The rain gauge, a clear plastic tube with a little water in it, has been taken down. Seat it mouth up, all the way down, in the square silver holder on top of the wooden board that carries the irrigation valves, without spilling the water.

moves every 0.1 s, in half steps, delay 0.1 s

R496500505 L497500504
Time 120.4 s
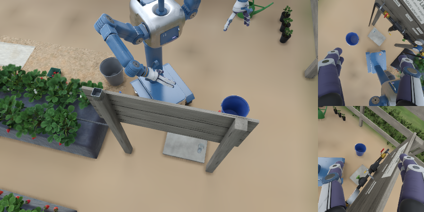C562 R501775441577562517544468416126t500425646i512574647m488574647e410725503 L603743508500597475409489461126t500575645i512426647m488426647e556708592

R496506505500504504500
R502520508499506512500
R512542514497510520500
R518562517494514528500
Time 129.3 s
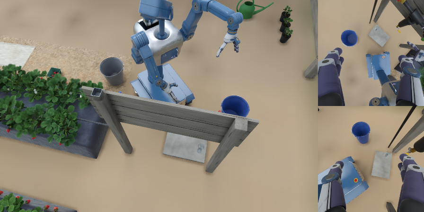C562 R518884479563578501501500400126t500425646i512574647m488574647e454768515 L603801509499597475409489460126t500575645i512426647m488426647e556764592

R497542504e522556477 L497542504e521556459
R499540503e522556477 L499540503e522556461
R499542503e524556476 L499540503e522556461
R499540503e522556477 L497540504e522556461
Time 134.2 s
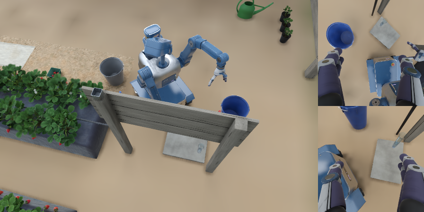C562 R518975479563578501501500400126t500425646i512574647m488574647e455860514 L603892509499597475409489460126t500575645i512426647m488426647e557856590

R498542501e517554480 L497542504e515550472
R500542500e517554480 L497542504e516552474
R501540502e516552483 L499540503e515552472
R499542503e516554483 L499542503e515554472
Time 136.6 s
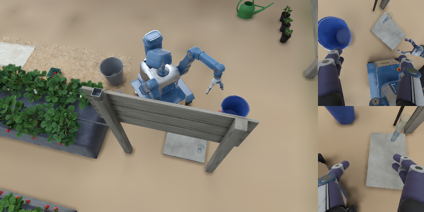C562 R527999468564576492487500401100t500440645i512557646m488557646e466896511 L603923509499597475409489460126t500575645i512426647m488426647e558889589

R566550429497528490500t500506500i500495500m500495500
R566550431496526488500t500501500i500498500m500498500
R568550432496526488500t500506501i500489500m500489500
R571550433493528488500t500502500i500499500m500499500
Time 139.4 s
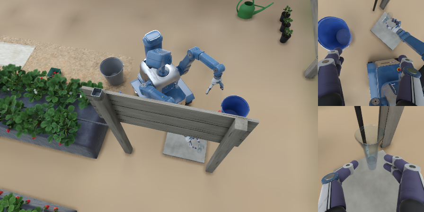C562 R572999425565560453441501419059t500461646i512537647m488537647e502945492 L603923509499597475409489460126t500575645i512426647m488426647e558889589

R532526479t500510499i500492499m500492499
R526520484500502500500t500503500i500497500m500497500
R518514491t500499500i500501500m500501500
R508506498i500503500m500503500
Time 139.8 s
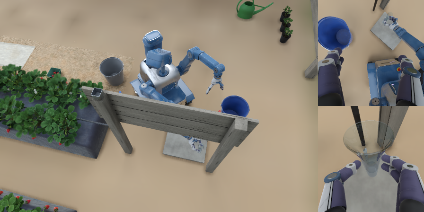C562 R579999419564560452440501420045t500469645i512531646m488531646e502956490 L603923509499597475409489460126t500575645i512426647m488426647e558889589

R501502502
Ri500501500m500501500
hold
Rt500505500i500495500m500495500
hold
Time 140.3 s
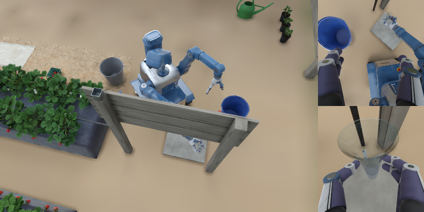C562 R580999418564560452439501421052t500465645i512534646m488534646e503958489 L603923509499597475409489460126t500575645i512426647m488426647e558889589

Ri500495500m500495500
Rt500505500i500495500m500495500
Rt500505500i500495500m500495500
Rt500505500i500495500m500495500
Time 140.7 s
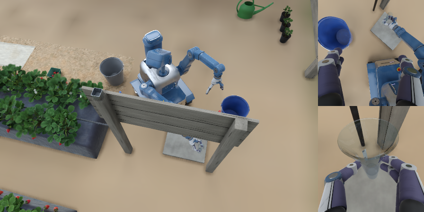C562 R580999418564560452439501421041t500470645i512529646m488529646e503958489 L603923509499597475409489460126t500575645i512426647m488426647e558889589

Rt500499500i500495500m500501500
Rt500501500i500499500m500499500
Rt500506498i500497499m500496499
Rt500511497i500495498m500492498
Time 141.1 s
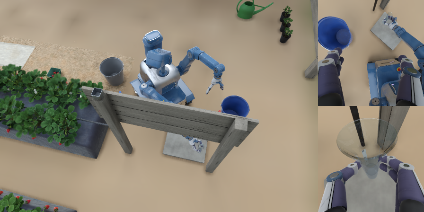C562 R580999418564560452439501421038t500471646i512525647m488528647e503958489 L603923509499597475409489460126t500575645i512426647m488426647e558889589

Rt500511497i500494498
Rm500492498
R498494505i500494499
R496482502500502500500
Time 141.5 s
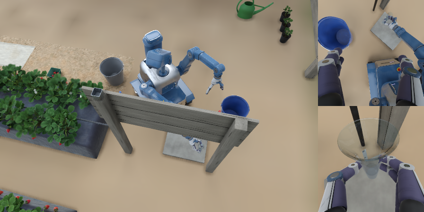C562 R580999418564560452439501421035t500473645i512525646m488527646e503958489 L603923509499597475409489460126t500575645i512426647m488426647e558889589

R491468496500506500500i500493498
R478452484498514501500
R465444476498524501500t500510497m500491498
R452444469499530498500t500511497i500493498
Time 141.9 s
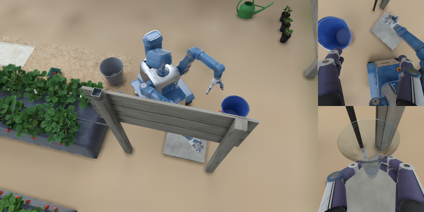C562 R578999416561560449436500424035t500473645i512525646m488527646e502953490 L603923509499597475409489460126t500575645i512426647m488426647e558889589

R441452470500534500500
R430456471500538500500
R422456473500540500500
R413460476500544500500
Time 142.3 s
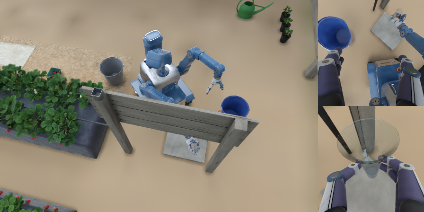C562 R566999410547560436419501441035t500473645i512525646m488526646e501943492 L603923509499597475409489460126t500575645i512426647m488426647e558889589

R403462479501548502500
R395464485499550503500
R390466493498550501500
R392470501500548500500
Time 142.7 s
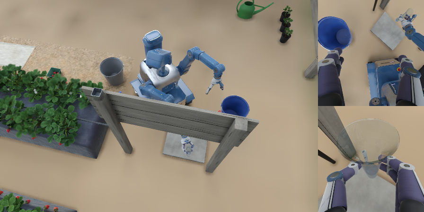C562 R547999404524560424405501470035t500473645i512525646m488526646e499934495 L603923509499597475409489460126t500575645i512426647m488426647e558889589

R391470508500550500500
R395472515499548503500
R394474522499548503500
R395476528500548500500
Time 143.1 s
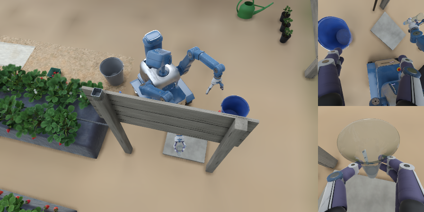C562 R525999405498560420400501503035t500473645i512525646m488526646e496926498 L603923509499597475409489460126t500575645i512426647m488426647e558889589

R396476535500548500500
R401476539501548502500
R402478545499548503500
R404478553498548501500
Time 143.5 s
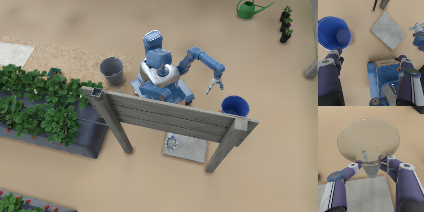C562 R503999412472561426407501536035t500473645i512525646m488526646e493919501 L603923509499597475409489460126t500575645i512426647m488426647e558889589

R408480558500546500500
R411478563500548500500
R416480567501548502500
R421482573501546502500
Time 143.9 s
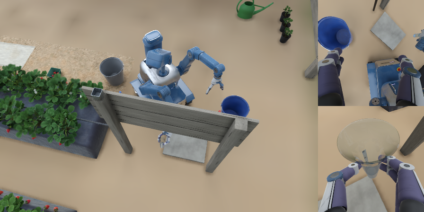C562 R483999424449561439423501564035t500473645i512525646m488526646e490913504 L603923509499597475409489460126t500575645i512426647m488426647e558889589

R423482577501546502500
R428482581498546501500
R434484585500546500500
R438484589501546502500
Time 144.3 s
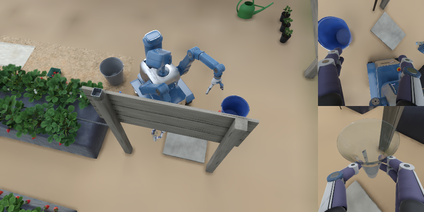C562 R467999440432561458448500585035t500473645i512525646m488526646e486908508 L603923509499597475409489460126t500575645i512426647m488426647e558889589

R444484591501548502500
R449484597501548502500
R454486601500548500500
R459486603500548500500
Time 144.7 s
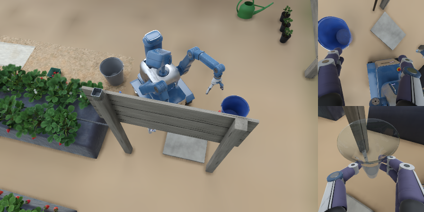C562 R455999460423561483478500598035t500473645i512525646m488526646e483904511 L603923509499597475409489460126t500575645i512426647m488426647e558889589

R466486602501548502500
R474486595501546502500
R481488587501542502500
R488492567500532500500
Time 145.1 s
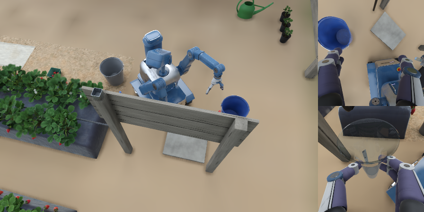C562 R448999481421561509511500599035t500473645i512525646m488526646e480900515 L603923509499597475409489460126t500575645i512426647m488426647e558889589

R491494548500522500500
R496496522500512500500
R498496510
hold
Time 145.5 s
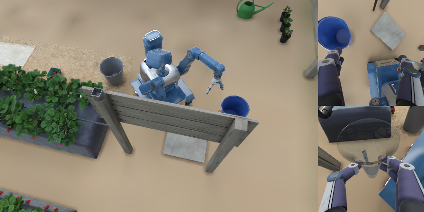C562 R446999492424561522528500596035t500473645i512525646m488526646e477898517 L603923509499597475409489460126t500575645i512426647m488426647e558889589

hold
hold
hold
hold
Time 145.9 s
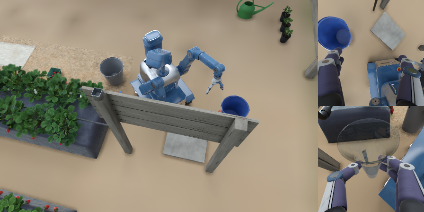C562 R446999492424561522528500596035t500473645i512525646m488526646e477898517 L603923509499597475409489460126t500575645i512426647m488426647e558889589

hold
R501496502 L499496503
R501490502e509504482 L499490503e513500477
R500482500e508494480 L499482503e513490477
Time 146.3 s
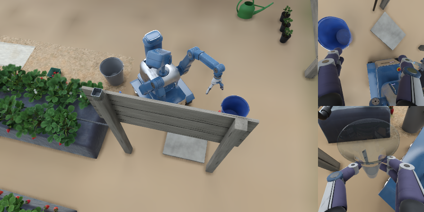C562 R446999492424561522528500596035t500473645i512525646m488526646e477898517 L603923509499597475409489460126t500575645i512426647m488426647e558889589

R498474501e507486478 L496476502e513482477
R499468503e508482480 L498470501e513478477
R499462503e508476480 L499462503e515472476
R500456500e508470480 L499456503e515468476
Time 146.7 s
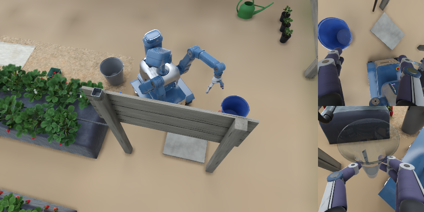C562 R446999492424561522528500596035t500473645i512525646m488526646e477893517 L603918509499597475409489460126t500575645i512426647m488426647e558884589

R500450500e504466482 L499452503e514466475
R501444502e504462486 L498446501e515466472
R499446503e504464486 L497448504e515466472
R499450503e505466484 L497450504e515466472
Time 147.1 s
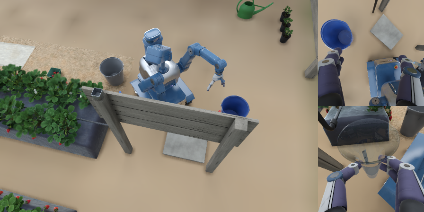C562 R446990492424561522528500596035t500473645i512525646m488526646e477884518 L603908509499597475409489460126t500575645i512426647m488426647e558875589

R500454500e507468478 L499454503e516466474
R500456500e508470477 L498458501e516466474
R501456502e508468477 L498458501e516466474
R499456503e509470479 L499456503e516466474
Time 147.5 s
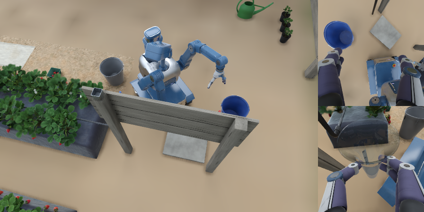C562 R446981491424561522528500596035t500473645i512525646m488526646e476874518 L603898509499597475409489460126t500575645i512426647m488426647e558866589

R499454503e507468478 L499454503e516466474
R499450503e505466479 L499452503e515464472
R501454502e508468477 L497454504e516464474
R500454500e508470477 L497456504e515466472
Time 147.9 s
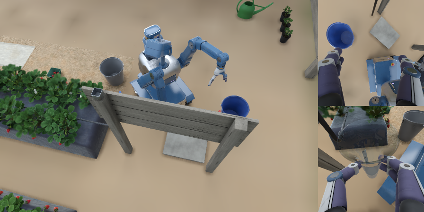C562 R446971492424561522528500596035t500473645i512525646m488526646e476865518 L603889509499597475409489460126t500575645i512426647m488426647e558857589

R500454500e508468476 L499456503e516466471
R499452503e507468478 L499454503e516466471
R499454503e508468477 L499456503e516466471
R499452503e507468478 L497454504e515466469
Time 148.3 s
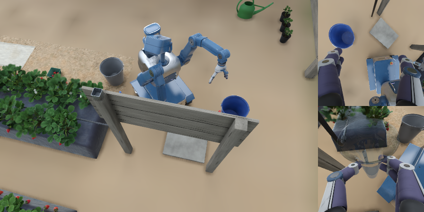C562 R446962492424561522528500596035t500473645i512525646m488526646e476856518 L603880509499597475409489460126t500575645i512426647m488426647e558848589

R499454503e506468477 L496454502e516466471
R499456503e508470476 L498456501e516468471
R501452502e508468476 L499454503e517466468
R501454502e508470476 L499456503e518466470
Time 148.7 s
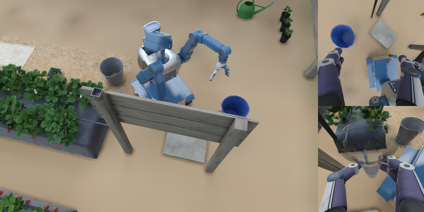C562 R446953492424561522528500596035t500473645i512525646m488526646e476846519 L603870509499597475409489460126t500575645i512426647m488426647e558838589

R501452502e506468477 L497454504e518466470
R499454503e508470476 L497456504e518466470
R499454503e506468477 L497454504e517468468
R499456503e507470474 L499456503e517468468
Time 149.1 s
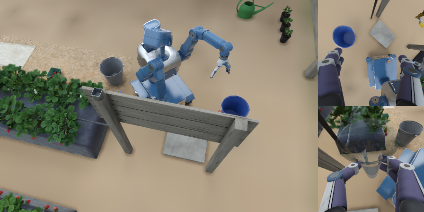C562 R446944492424561522528500596035t500473645i512525646m488526646e476837519 L603861509499597475409489460126t500575645i512426647m488426647e557829589

R499454503e507470474 L499456503e519468467
R499452503e508468476 L499454503e517466468
R499454503e508470476 L497456504e517468468
R501454502e507470474 L497456504e517468468
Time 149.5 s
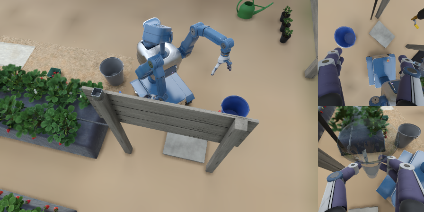C562 R446934492424561522528500596035t500473645i512525646m488526646e476828519 L603852509499597475409489460126t500575645i512426647m488426647e557820589

R501452502e507468474 L497454504e518468466
R499452503e508468476 L497454504e518468466
R499452503e507468474 L497454504e518468466
R499456503e508470473 L497456504e518468466
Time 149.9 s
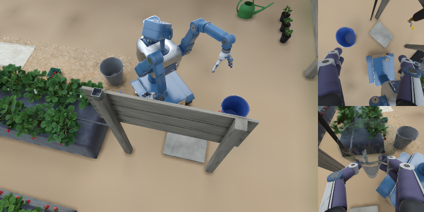C562 R446925492424561522528500596035t500473645i512525646m488526646e476818519 L603842509499597475409489460126t500575645i512426647m488426647e557810590

R499456503e508470473 L499456503e520468465
R499454503e507470474 L499454503e520468465
R499452503e507470474 L497454504e520468465
R499456503e507472471 L497458504e518470466
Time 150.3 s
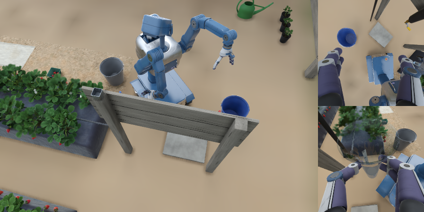C562 R446916492424561522528500596035t500473645i512525646m488526646e477809519 L603833509499597475409489460126t500575645i512426647m488426647e557801590

R499460503e510474468 L497462504e519468467
R501466502e513478464 L499468503e520468469
R501474502e512486467 L497474504e519478467
R499482503e509496470 L497482504e520492465
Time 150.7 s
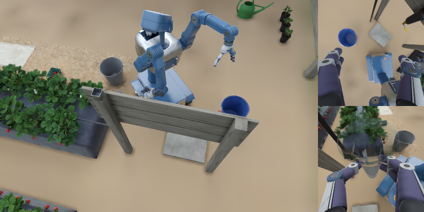C562 R446908492424560522528500596035t500473645i512525646m488526646e477800518 L603825509499597475409489460126t500575645i512426647m488426647e557792590

R499486503e505504475 L497488504e521504462
hold
hold
hold
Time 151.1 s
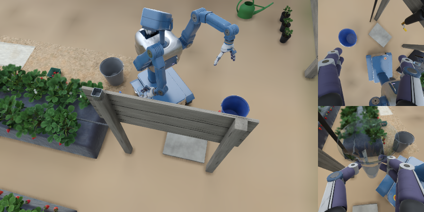C562 R446905491424561522528500596035t500473645i512525646m488526646e477798518 L603823509499597475409489460126t500575645i512426647m488426647e557789591

L499496503
R499494503 L497492504
R499486503e508504473 L497488504e520500465
R499478503e508496473 L497482504e520492465
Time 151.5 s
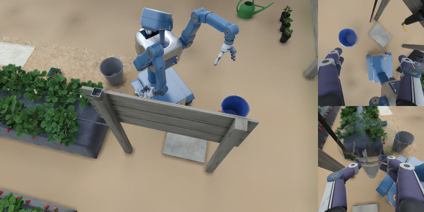C562 R446905491424561522528500596035t500473645i512525646m488526646e477798518 L603822509499597475409489460126t500575645i512426647m488426647e557789590

R499474503e510488472 L498474505e522484464
R499468503e508484473 L498468505e522482464
R499460503e508478473 L497460504e521474462
R499454503e507472474 L497454504e521470462
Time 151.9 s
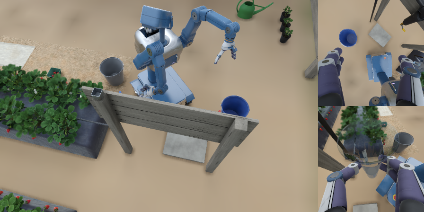C562 R446900491424560522528500596035t500473645i512525646m488526646e477793518 L603818509499597475409489460126t500575645i512426647m488426647e557784591

R500450504e506468477 L497450504e521470459
R499444503e503466480 L497446504e523470458
R501442502e503466480 L497446504e523470458
R499450503e505468475 L497452504e521470459
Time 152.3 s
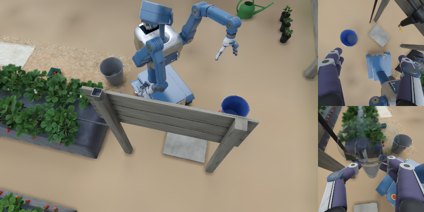C562 R446890492424561522528500596035t500473645i512525646m488526646e477783519 L603807509499597475409489460126t500575645i512426647m488426647e557774591

R499456503e509472470 L497458504e522470461
R499454503e507470471 L499454503e522470461
R499452503e507472471 L498454505e522470461
R500452504e507470471 L498454505e521470459
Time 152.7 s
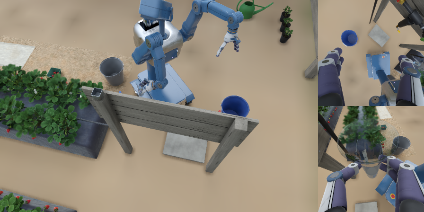C562 R446880491424561522528500596035t500473645i512525646m488526646e476773519 L603798508499597475409489460126t500575645i512426647m488426647e557765590

R500456504e508472469 L497458504e522470461
R499454503e508472469 L497456504e523470458
R499456503e508472469 L497456504e521470459
R499454503e507472471 L497454504e523470458
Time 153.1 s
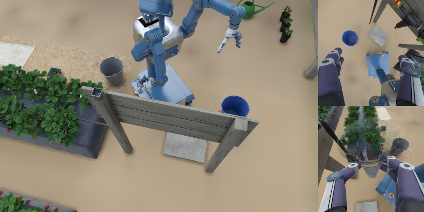C562 R446871492424561522528500596035t500473645i512525646m488526646e476764519 L603788509499597475409489460126t500575645i512426647m488426647e557756591

R499454503e508472469 L498456505e523470458
R499452503e507472471 L498454505e523470458
R499454503e508472469 L497456504e523470458
R500452504e507470471 L497454504e524470456
